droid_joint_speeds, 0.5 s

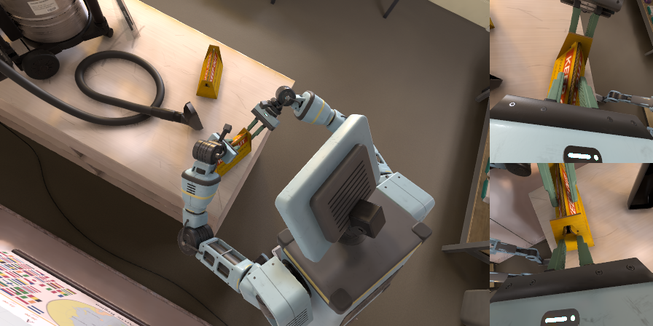R joints 91 27 -58 76 -69 74 -61, 567 -40 70, -13 80 -58, 99 17 1, 22. L joints 78 20 -34 96 -106 91 -27, 553 50 94, 12 -67 -73, -98 -18 0, 28. Torso joints 429. Base. Camera 221 389 1129, 22 -30 -93, -55 -82 14

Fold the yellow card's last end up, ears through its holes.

[0.02, 0.12, 0.05, 0.04, 0.06, 0.09, -0.02, 0.44, 0.06, 0.01, 0.02, 0.00, 0.05, 0.05, 0.04, 0.33, 0.000, 0.000, 0.000, 0.000]
